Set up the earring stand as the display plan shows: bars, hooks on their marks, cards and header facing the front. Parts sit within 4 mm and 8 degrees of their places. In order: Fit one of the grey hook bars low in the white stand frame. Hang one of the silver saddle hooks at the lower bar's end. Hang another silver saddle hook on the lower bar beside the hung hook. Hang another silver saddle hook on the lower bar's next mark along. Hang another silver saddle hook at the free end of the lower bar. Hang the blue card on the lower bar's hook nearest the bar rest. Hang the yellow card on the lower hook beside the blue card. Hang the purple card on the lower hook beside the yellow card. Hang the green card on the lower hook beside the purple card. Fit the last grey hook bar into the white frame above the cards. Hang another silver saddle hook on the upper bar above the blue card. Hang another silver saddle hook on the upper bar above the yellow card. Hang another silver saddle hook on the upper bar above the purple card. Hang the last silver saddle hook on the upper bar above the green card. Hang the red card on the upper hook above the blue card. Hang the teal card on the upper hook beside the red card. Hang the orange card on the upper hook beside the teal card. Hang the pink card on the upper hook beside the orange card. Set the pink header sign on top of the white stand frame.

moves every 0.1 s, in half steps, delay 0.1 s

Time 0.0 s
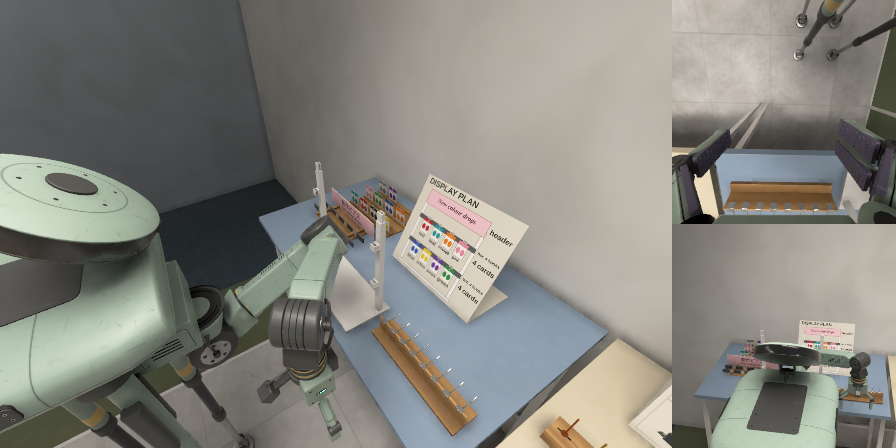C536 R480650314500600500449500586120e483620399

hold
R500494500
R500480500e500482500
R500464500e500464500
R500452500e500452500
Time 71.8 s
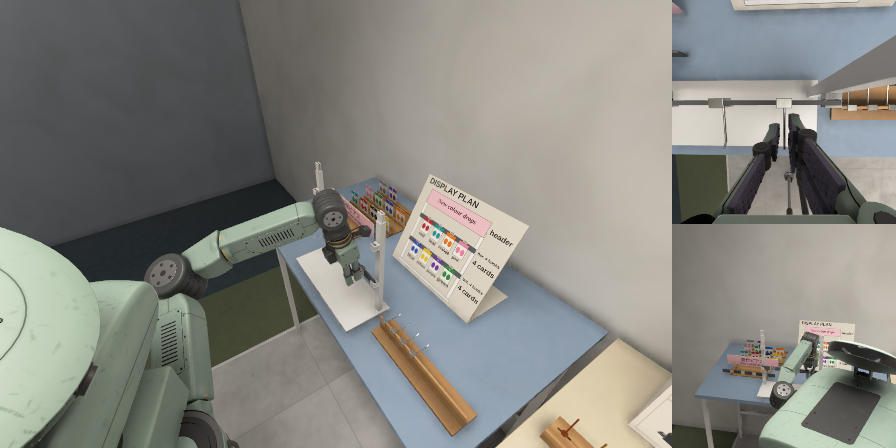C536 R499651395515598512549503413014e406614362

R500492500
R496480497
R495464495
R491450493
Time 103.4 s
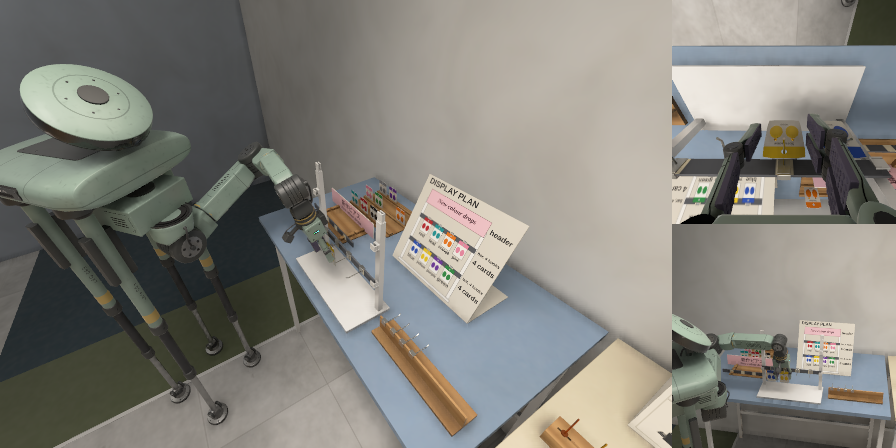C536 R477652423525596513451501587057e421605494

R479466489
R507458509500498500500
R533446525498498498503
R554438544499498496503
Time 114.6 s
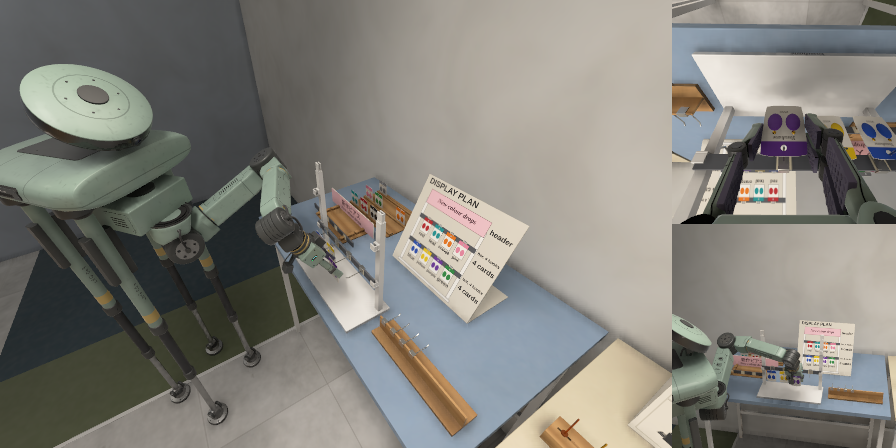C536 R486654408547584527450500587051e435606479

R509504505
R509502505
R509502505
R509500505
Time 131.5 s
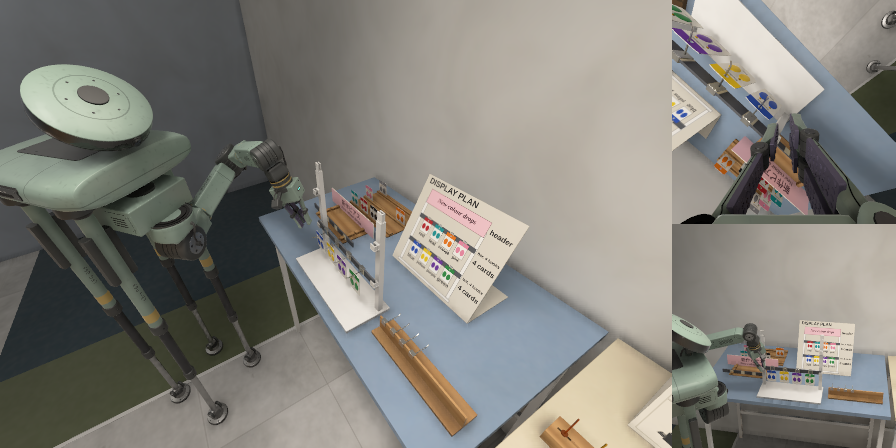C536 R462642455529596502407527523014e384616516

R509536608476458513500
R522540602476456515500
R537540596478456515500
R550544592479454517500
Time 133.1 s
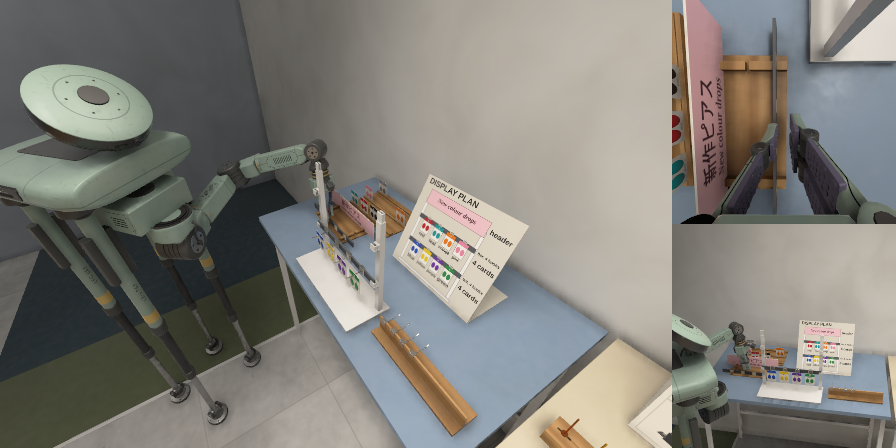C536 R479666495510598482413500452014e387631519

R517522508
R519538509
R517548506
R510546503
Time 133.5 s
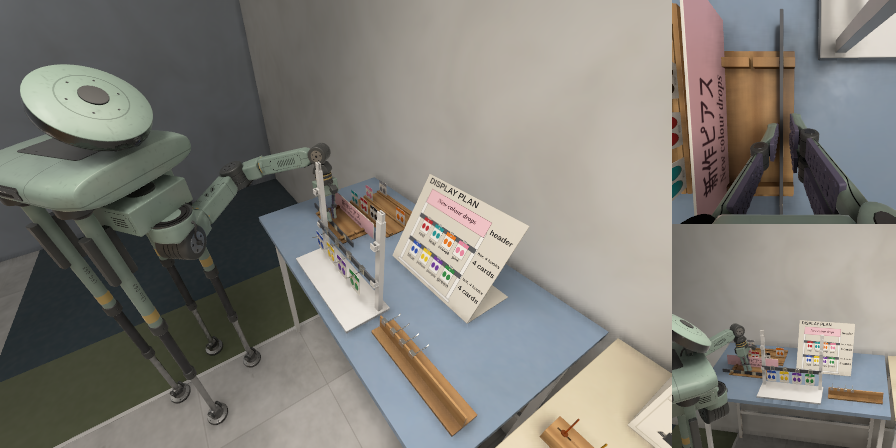C536 R483673496510598482412500452014e389634519

R504538503
R500522500
hold
hold
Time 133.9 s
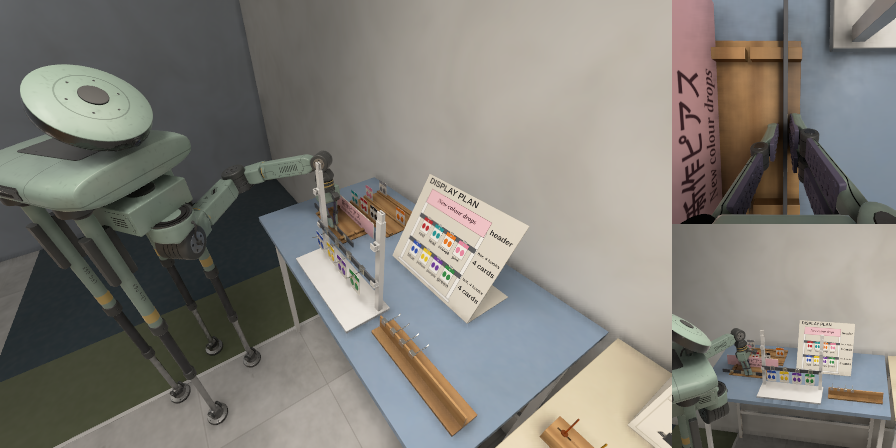C536 R483678497510598482412500452014e389637519

R498498502500500500486
hold
R500500500
hold
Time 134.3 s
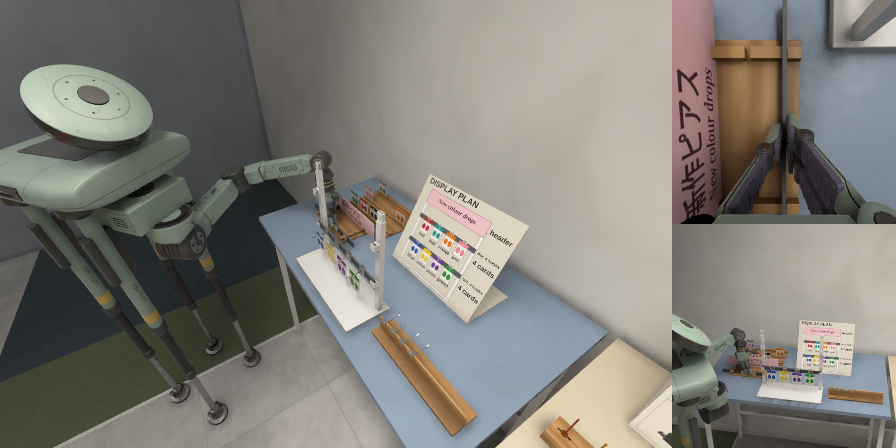C536 R483678497510598482412500452005e389637519

hold
hold
hold
hold
R500488500
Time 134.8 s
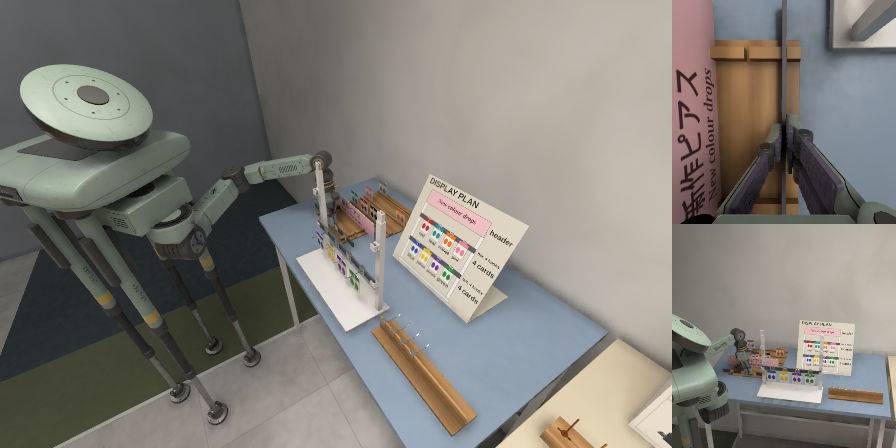C536 R483678497510598482412500452004e389637519

R500472500
R502448498
R505430495
R513416480496500497500
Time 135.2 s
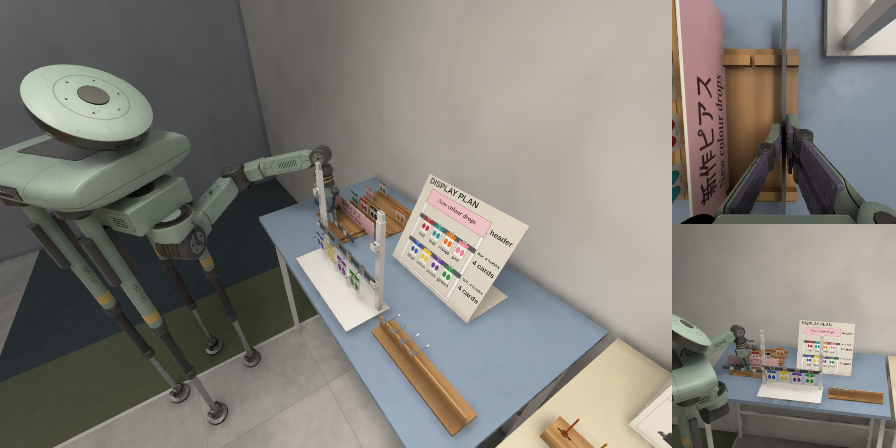C536 R483671496510598482412500452004e390634519

R526408461493502495500
R536408446491502493500
R543412439489502492500
R543418435489502492500
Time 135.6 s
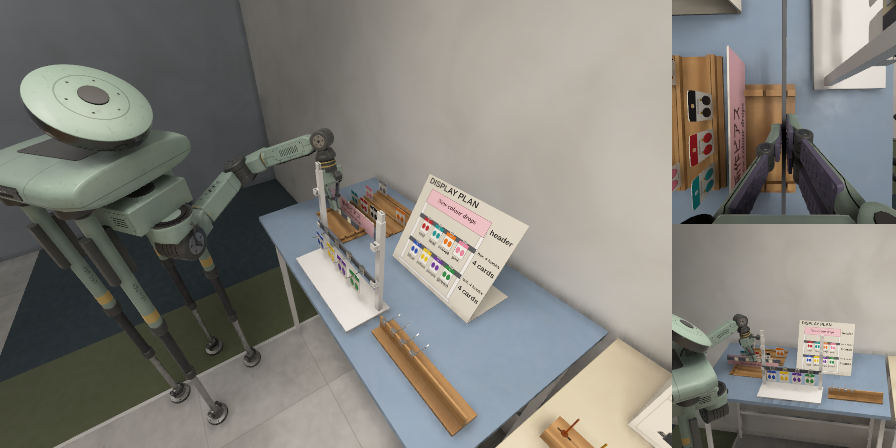C536 R489652488513596477412501452004e396626516

R542416433489504490500
R538416435489504490500
R535412436489502490500
R532410434489502490500
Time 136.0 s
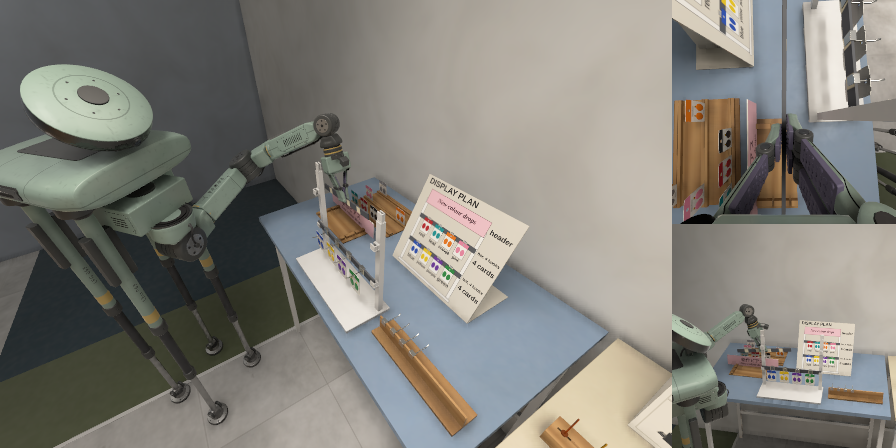C536 R498633474519593468411502454004e407617509

R526410431489502490500
R519416426489504490500
R517420422489504490500
R514426413489506490500
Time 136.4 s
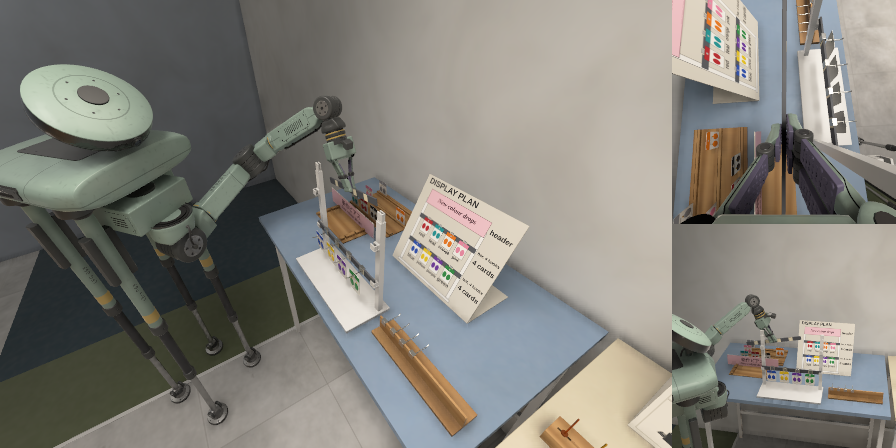C536 R502617460523590462410504456004e413611503

R511434409489506492500
R505440406489506494500
R504442402491506495500
R498448399492506497500
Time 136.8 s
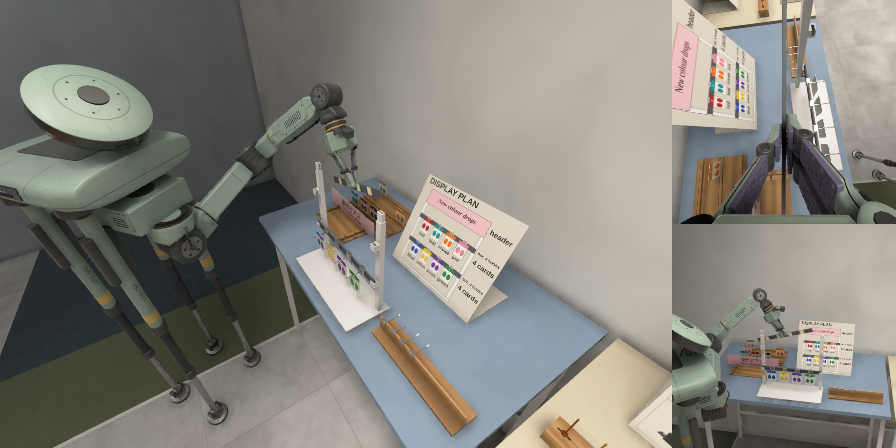C536 R504602439526585454409506460004e421604494

R494452398
R484462413504500503500
R474470428509498507500e523470453
R464484453518492515500e517470454
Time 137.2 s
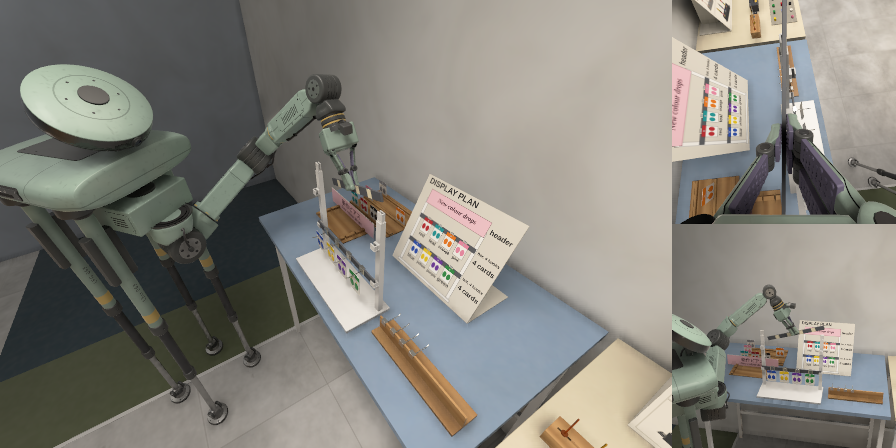C536 R502595422524586454408505461004e424599486

R461498476525488520500
R462518501527486520500
R468536514526488518500
R485556520520490515500
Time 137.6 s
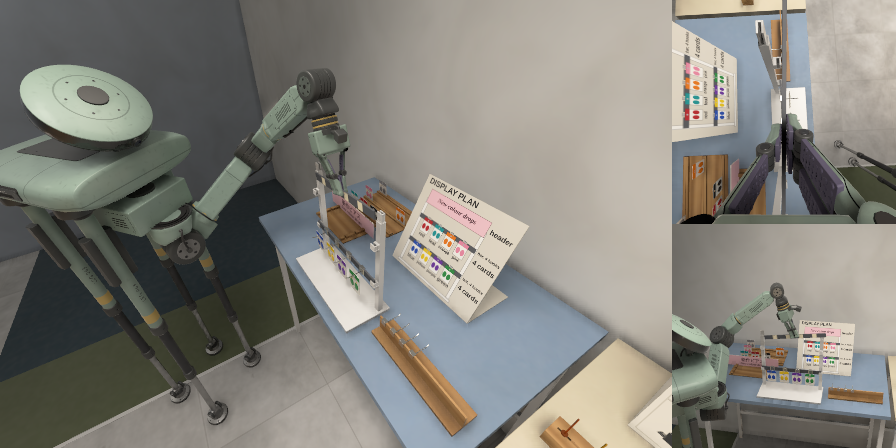C536 R494597419515595473412501453004e425592479

R499566518515494510500
R508556513
R507540509
R503518505500500500500
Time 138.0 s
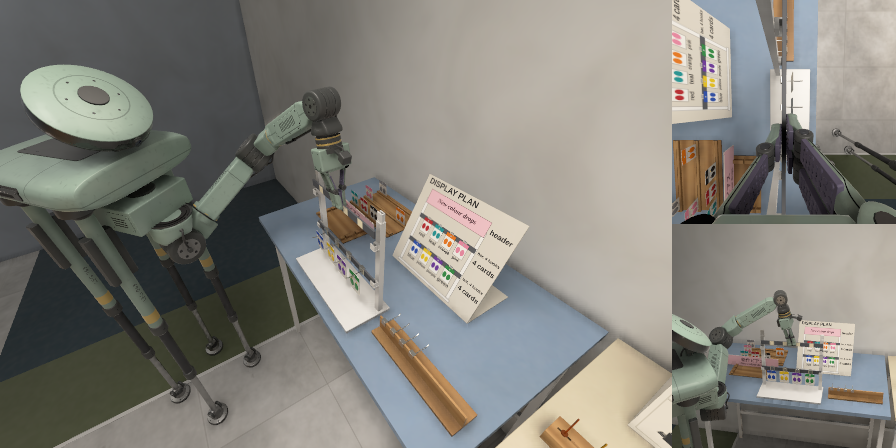C536 R494608422511597480413500451004e426595482

hold
hold
R500500500
hold
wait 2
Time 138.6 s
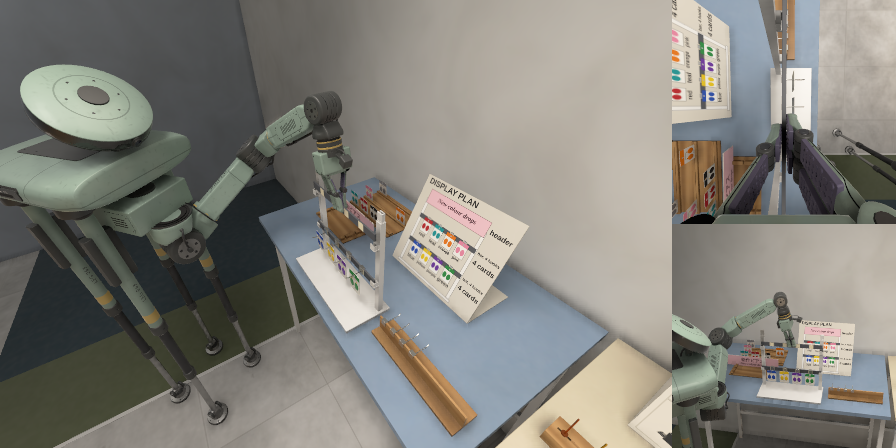C536 R494609422511597480413500451004e426596482

R502500500
R504504501
R506508501
R504510503
R502508500
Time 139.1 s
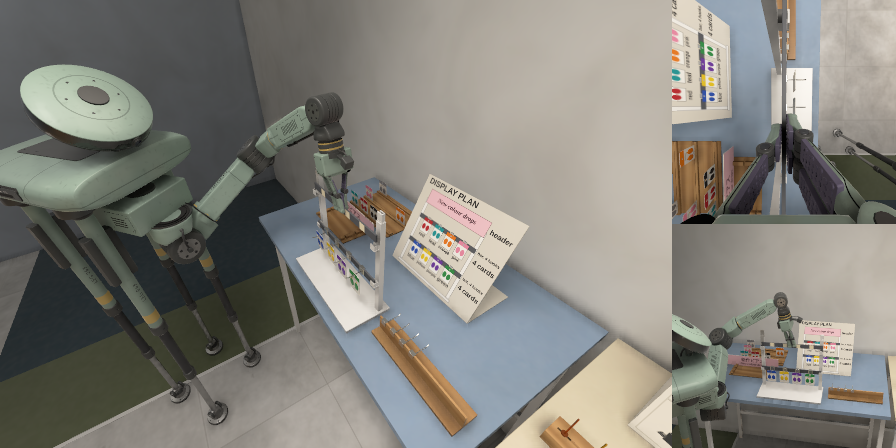C536 R495611422511597480413500451004e426596482

R498504500
R496502497
R496502497
R494502497
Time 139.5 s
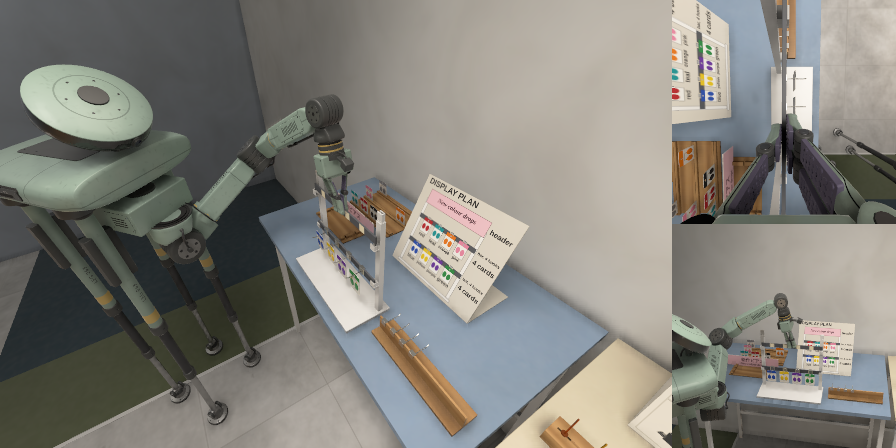C536 R495611422511598481413500451004e426596482

R494502497498498500500
R494500499
R498500502
R501502506
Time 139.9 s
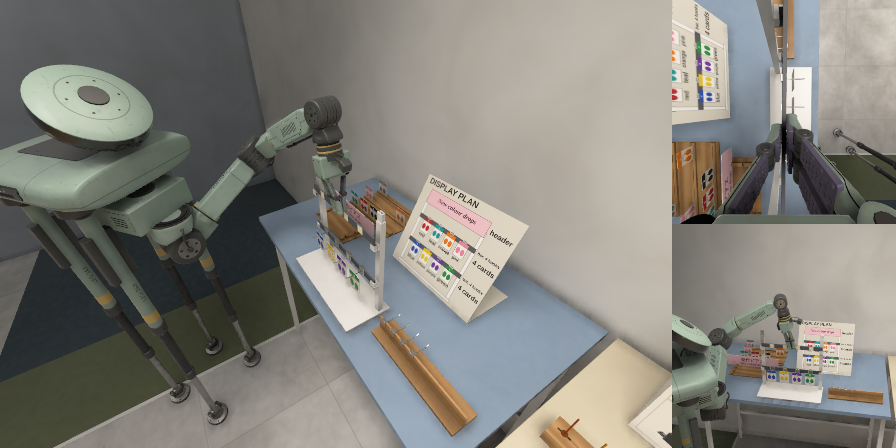C536 R494612422511597480413500451004e426597483

R505504509
R507506507
R506506503
R502504500
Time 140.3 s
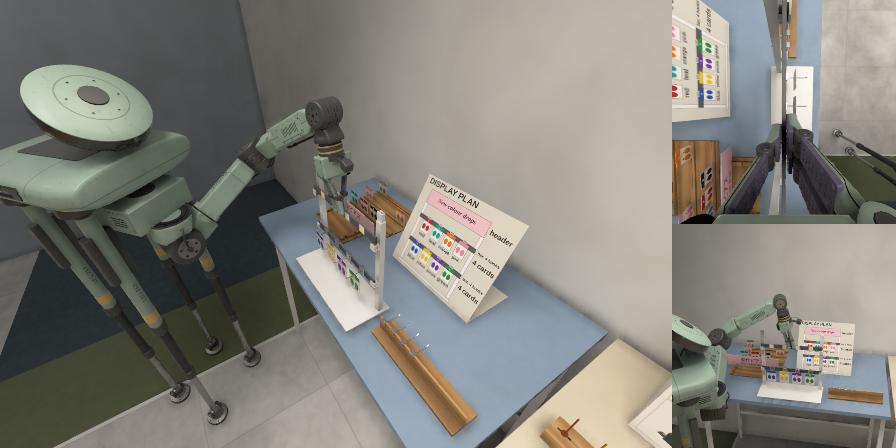C536 R495613423511597480414499450004e426597484

R498504500
R494502499
R492502497
R496504497
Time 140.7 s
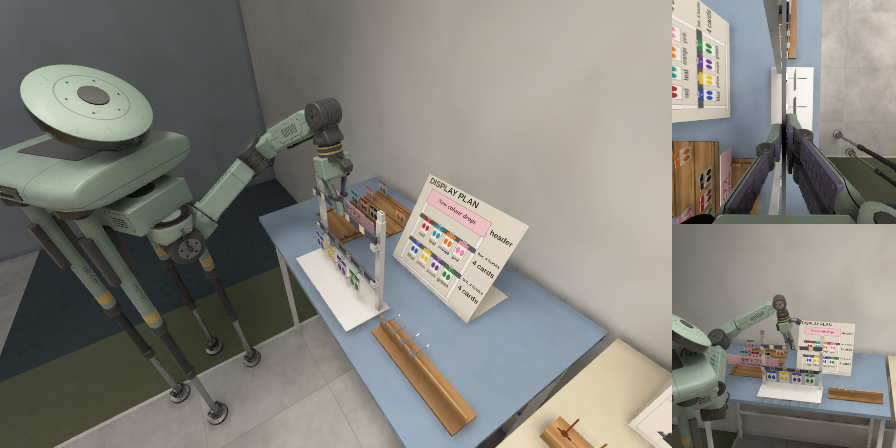C536 R494613423512597479413500450004e425598485

R500508498
R502510498502500502500
R502510500504500503500
R502508500
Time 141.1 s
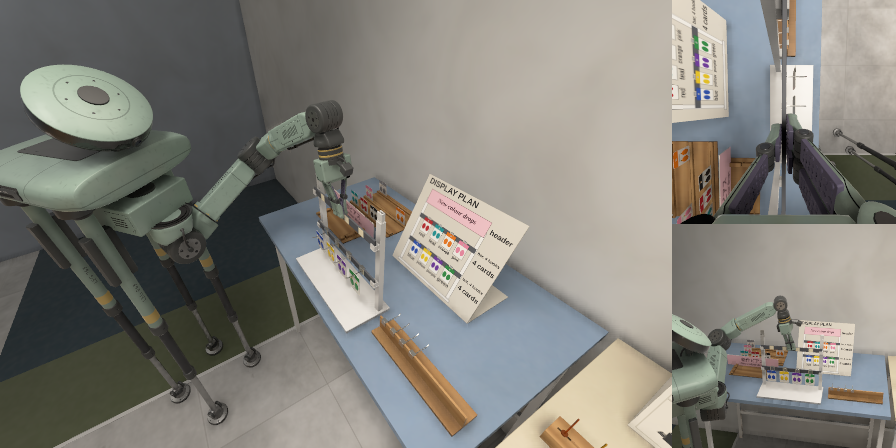C536 R494615423510598481413499450004e426598484

hold
hold
R500502500500500500510
R500502500500500500508
hold
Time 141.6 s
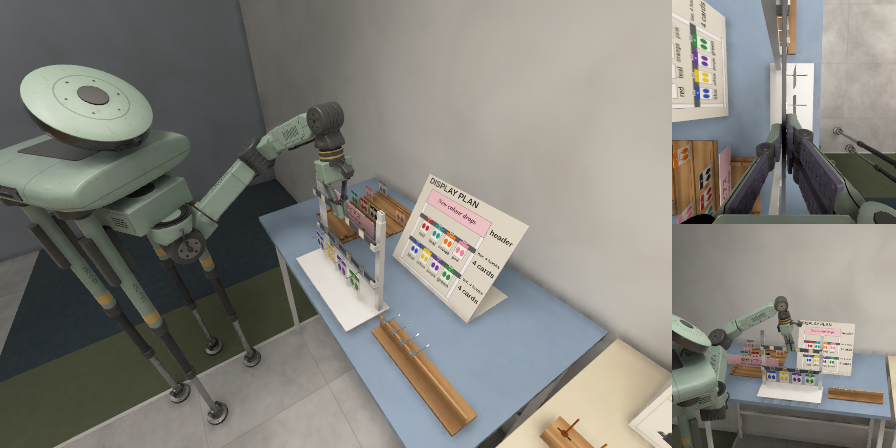C536 R495616423510598482413500450006e426598484

hold
R500494500
R500482500
R500466500
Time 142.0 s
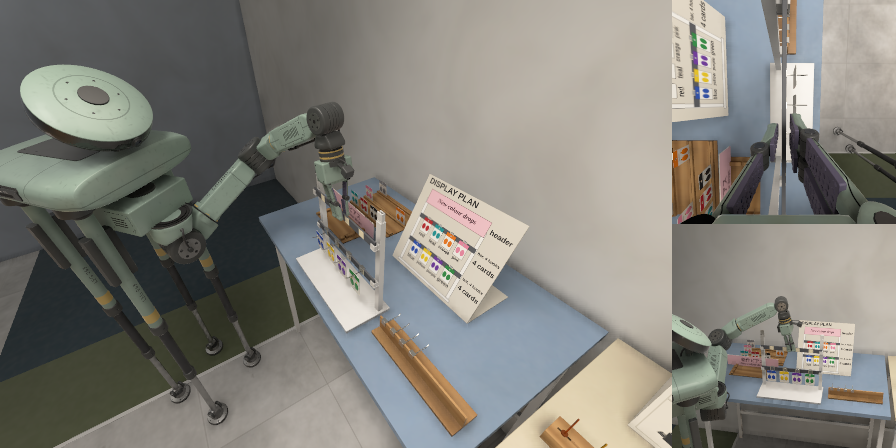C536 R495615423510598482413500450014e426597483

R500458498
R495456493496502499500
R482466481490508501500
R466472467480514501500
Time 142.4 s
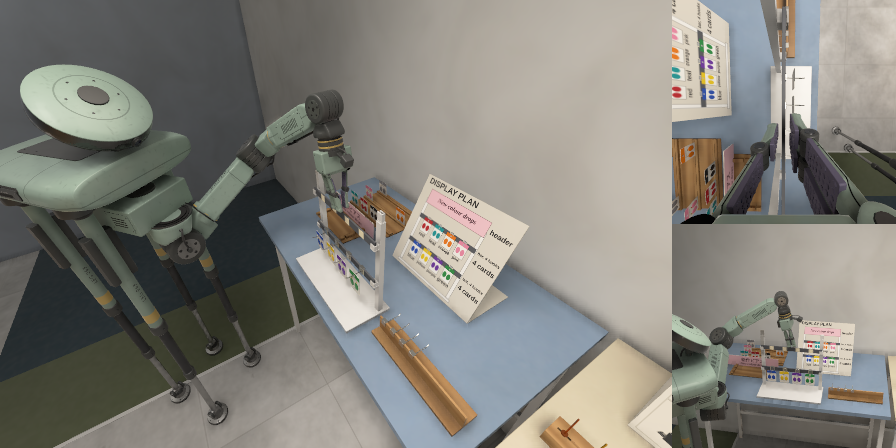C536 R494607422510597480413499451014e426594480

R447472448469520502500
R432464436461526503500
R423456431461530507500
R419446432462530509500
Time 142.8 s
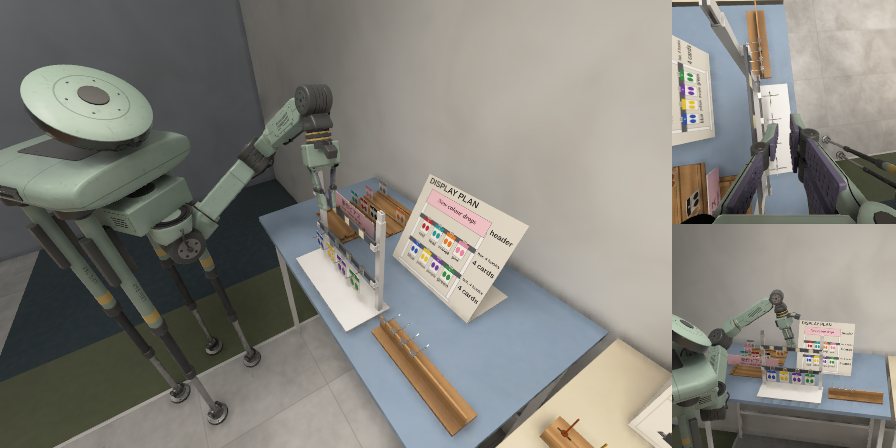C536 R483600411504591458407489466014e427600485

R414438433466530511500
R416436438470528512500
R416436438470526512500
R416436438470526510500
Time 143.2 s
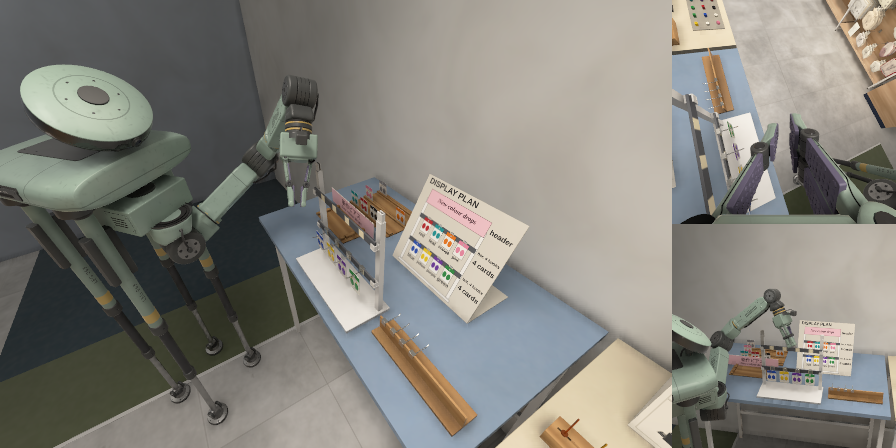C536 R466588398488579440403477489014e430602483

R414436439469526508500
R412438439467526505500e518512488
R413440441465524505500
R413438441465524507500
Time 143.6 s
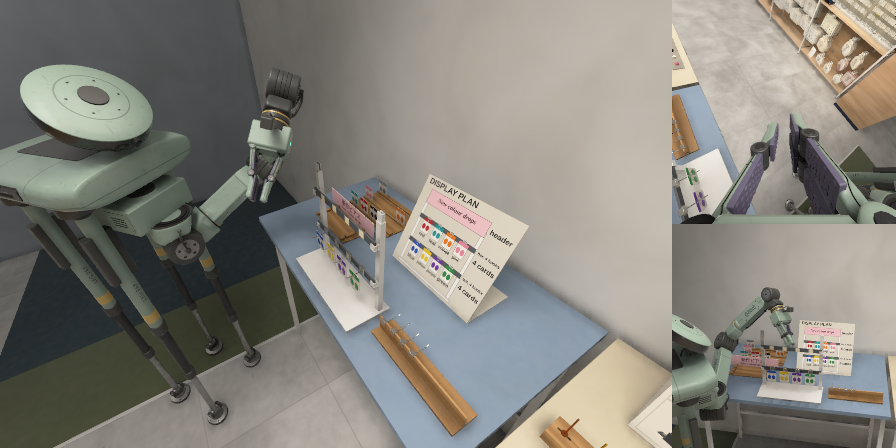C536 R448575385473564428404473512014e434604480

R419442444471520506500
R424446449477516505500
R443462464485508504500
R465478479
